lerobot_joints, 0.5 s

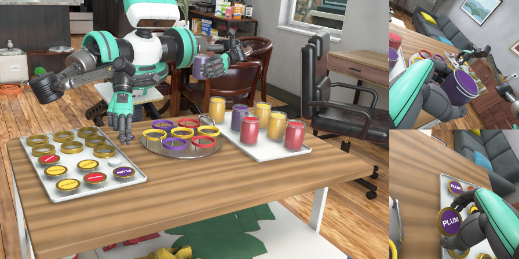R joints 70 64 -38 109 45 -96 62, 585 -366 73, 1 -1 -100, 82 -57 1, 61, tips 15 8 125, 23 84 126, 6 83 125, -10 41 64, -21 39 58. L joints 9 86 14 134 155 -39 15, 391 93 211, -42 -88 -23, -90 44 -2, 59, tips 14 -11 124, 20 -84 125, 4 -86 125, -13 -85 121, -28 -81 109. Torso joints 120. Base. Camera 1612 -966 580, -70 60 -37, 63 77 6
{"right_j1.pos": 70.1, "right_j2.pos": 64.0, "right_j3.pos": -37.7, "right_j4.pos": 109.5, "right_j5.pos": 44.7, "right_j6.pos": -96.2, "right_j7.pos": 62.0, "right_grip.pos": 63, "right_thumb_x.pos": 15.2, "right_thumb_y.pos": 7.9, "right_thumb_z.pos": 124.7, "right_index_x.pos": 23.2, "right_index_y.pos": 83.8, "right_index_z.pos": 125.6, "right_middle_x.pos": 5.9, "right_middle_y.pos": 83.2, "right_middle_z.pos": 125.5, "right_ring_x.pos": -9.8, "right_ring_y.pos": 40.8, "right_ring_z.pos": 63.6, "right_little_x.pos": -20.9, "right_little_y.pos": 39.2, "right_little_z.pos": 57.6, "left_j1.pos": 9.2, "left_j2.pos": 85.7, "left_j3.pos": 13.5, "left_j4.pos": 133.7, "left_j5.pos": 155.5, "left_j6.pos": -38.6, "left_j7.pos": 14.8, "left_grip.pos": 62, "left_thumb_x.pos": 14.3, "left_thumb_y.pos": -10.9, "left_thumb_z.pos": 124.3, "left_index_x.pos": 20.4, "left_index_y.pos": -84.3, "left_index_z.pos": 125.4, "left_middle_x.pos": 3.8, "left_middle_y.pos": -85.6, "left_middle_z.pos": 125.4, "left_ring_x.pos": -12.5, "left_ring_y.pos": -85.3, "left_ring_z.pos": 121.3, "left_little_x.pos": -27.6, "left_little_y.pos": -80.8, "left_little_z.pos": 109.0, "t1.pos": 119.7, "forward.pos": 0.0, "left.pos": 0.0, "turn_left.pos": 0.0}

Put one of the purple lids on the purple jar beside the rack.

{"right_j1.pos": 70.5, "right_j2.pos": 64.0, "right_j3.pos": -37.1, "right_j4.pos": 112.1, "right_j5.pos": 46.4, "right_j6.pos": -97.1, "right_j7.pos": 61.2, "right_grip.pos": 60, "right_thumb_x.pos": 15.0, "right_thumb_y.pos": 9.6, "right_thumb_z.pos": 124.7, "right_index_x.pos": 23.1, "right_index_y.pos": 83.0, "right_index_z.pos": 125.6, "right_middle_x.pos": 6.0, "right_middle_y.pos": 81.9, "right_middle_z.pos": 125.3, "right_ring_x.pos": -9.9, "right_ring_y.pos": 41.0, "right_ring_z.pos": 63.5, "right_little_x.pos": -20.6, "right_little_y.pos": 39.2, "right_little_z.pos": 57.6, "left_j1.pos": 44.4, "left_j2.pos": 80.8, "left_j3.pos": -19.1, "left_j4.pos": 132.9, "left_j5.pos": 149.1, "left_j6.pos": -40.9, "left_j7.pos": 21.9, "left_grip.pos": 46, "left_thumb_x.pos": 17.9, "left_thumb_y.pos": -51.8, "left_thumb_z.pos": 113.2, "left_index_x.pos": 20.6, "left_index_y.pos": -61.4, "left_index_z.pos": 122.5, "left_middle_x.pos": 4.0, "left_middle_y.pos": -71.4, "left_middle_z.pos": 123.2, "left_ring_x.pos": -12.5, "left_ring_y.pos": -79.4, "left_ring_z.pos": 121.7, "left_little_x.pos": -27.6, "left_little_y.pos": -81.1, "left_little_z.pos": 109.0, "t1.pos": 119.8, "forward.pos": 0.0, "left.pos": 0.0, "turn_left.pos": 0.0}
